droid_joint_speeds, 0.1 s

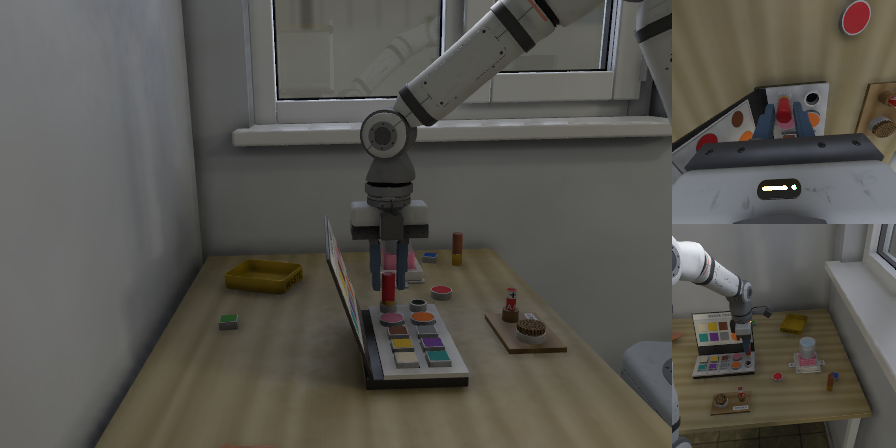R joints 13 18 113 0 50 70, 512 -107 70, 0 0 -100, -99 -13 0, 26. Torso joints 324. Base. Camera 507 719 377, 10 -96 -25, -100 -9 -2

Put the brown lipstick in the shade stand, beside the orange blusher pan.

[0.02, -0.12, -0.08, 0.00, 0.20, -0.02, 0.66, 0.000, 0.000, 0.000, 0.00]
